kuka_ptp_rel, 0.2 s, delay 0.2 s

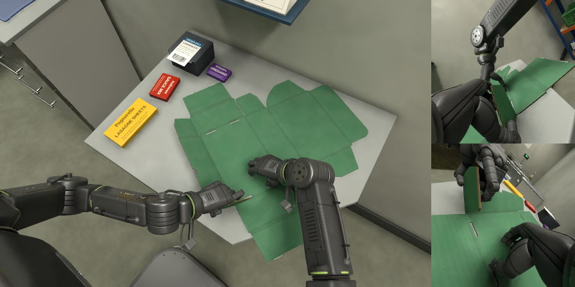R joints 47 26 -56 76 83 -67 -58, 519 -62 14, 1 3 -100, 0 100 3, 40, tips 15 23 102, 17 75 105, 3 76 105, -10 71 102, -23 73 92. L joints 16 22 -60 123 -10 -69 45, 401 -31 43, 27 -14 -95, -86 41 -30, 31, tips 18 -9 91, 13 -68 91, 5 -37 63, -8 -34 56, -18 -33 50. Torso joints 745. Base. Camera 267 -164 751, 32 34 -89, 61 -79 -8

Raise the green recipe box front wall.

R: PTP_REL {A1 0.03, A2 -0.07, A3 -0.01, A4 -0.11, A5 0.00, A6 -0.01, A7 -0.03}
R: GRIP(47.7)
L: PTP_REL {A1 0.56, A2 4.46, A3 2.26, A4 1.20, A5 4.57, A6 2.47, A7 -1.32}
L: GRIP(27.7)
L: SET_thumb({thumb_x -1.4, thumb_y -0.1, thumb_z -0.4})
SET_base({forward 0.4, left 0.1, turn_left 0.01})
